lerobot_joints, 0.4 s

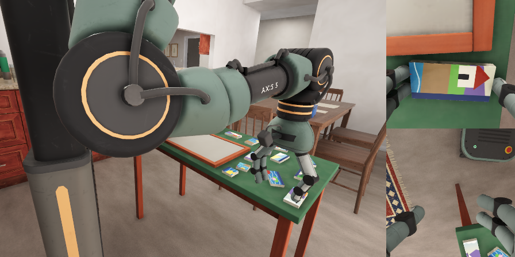R joints -23 14 126 13 -101 -90, 289 -276 185, 0 0 -100, -14 99 0, 62, tips 0 -40 146, 12 39 146, -12 39 146. L joints -10 35 66 40 -61 -4, 310 513 16, 1 0 -100, -98 -19 -1, 95, tips 0 58 145, 12 -55 146, -12 -55 146. Torso joints 873. Base. Camera -48 -513 422, 45 84 -32, 89 -46 5
{"right_j1.pos": -23.3, "right_j2.pos": 14.1, "right_j3.pos": 125.6, "right_j4.pos": 13.4, "right_j5.pos": -101.3, "right_j6.pos": -89.5, "right_grip.pos": 49, "right_thumb_x.pos": 0.0, "right_thumb_y.pos": -40.1, "right_thumb_z.pos": 145.6, "right_index_x.pos": 11.5, "right_index_y.pos": 38.9, "right_index_z.pos": 146.4, "right_middle_x.pos": -11.5, "right_middle_y.pos": 38.9, "right_middle_z.pos": 146.4, "left_j1.pos": -9.6, "left_j2.pos": 35.4, "left_j3.pos": 66.5, "left_j4.pos": 40.3, "left_j5.pos": -61.4, "left_j6.pos": -4.3, "left_grip.pos": 76, "left_thumb_x.pos": 0.0, "left_thumb_y.pos": 57.8, "left_thumb_z.pos": 145.5, "left_index_x.pos": 11.5, "left_index_y.pos": -54.7, "left_index_z.pos": 146.2, "left_middle_x.pos": -11.5, "left_middle_y.pos": -54.6, "left_middle_z.pos": 146.2, "t1.pos": 873.0, "forward.pos": 0.0, "left.pos": 0.0, "turn_left.pos": 0.0}

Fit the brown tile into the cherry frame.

{"right_j1.pos": -23.2, "right_j2.pos": 14.0, "right_j3.pos": 125.7, "right_j4.pos": 13.3, "right_j5.pos": -101.4, "right_j6.pos": -89.6, "right_grip.pos": 49, "right_thumb_x.pos": 0.0, "right_thumb_y.pos": -40.4, "right_thumb_z.pos": 145.6, "right_index_x.pos": 11.5, "right_index_y.pos": 38.6, "right_index_z.pos": 146.6, "right_middle_x.pos": -11.5, "right_middle_y.pos": 38.6, "right_middle_z.pos": 146.6, "left_j1.pos": -9.4, "left_j2.pos": 35.2, "left_j3.pos": 66.0, "left_j4.pos": 40.2, "left_j5.pos": -61.3, "left_j6.pos": -4.5, "left_grip.pos": 63, "left_thumb_x.pos": 0.0, "left_thumb_y.pos": 48.3, "left_thumb_z.pos": 146.5, "left_index_x.pos": 11.5, "left_index_y.pos": -47.5, "left_index_z.pos": 147.1, "left_middle_x.pos": -11.5, "left_middle_y.pos": -47.5, "left_middle_z.pos": 147.1, "t1.pos": 872.9, "forward.pos": 0.0, "left.pos": 0.0, "turn_left.pos": 0.0}
